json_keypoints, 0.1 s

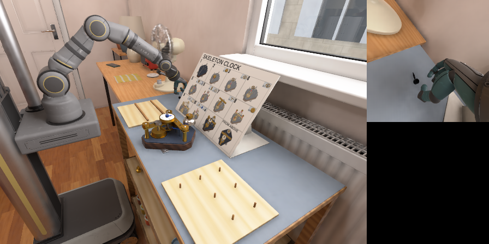R 625 19 29, 0 0 -100, 99 15 0, 13, tips 14 22 91, 14 58 92, 5 36 62. Base. Camera 157 -876 428, 41 76 -50, 88 -47 1
{"arm": {"points": [625.3, 18.9, 149.0, 608.9, 16.6, 29.0, 641.2, 21.4, 29.0], "thumb": [14.2, 21.7, 91.0], "index": [14.5, 57.6, 91.9], "middle": [5.4, 36.2, 62.4]}, "base": [0.0, 0.0, 0.000]}

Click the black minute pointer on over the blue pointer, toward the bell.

{"arm": {"points": [625.1, 19.4, 144.6, 608.9, 17.0, 24.6, 641.4, 21.8, 24.6], "thumb": [14.3, 21.4, 91.0], "index": [14.5, 57.6, 91.8], "middle": [5.4, 36.3, 61.8]}}
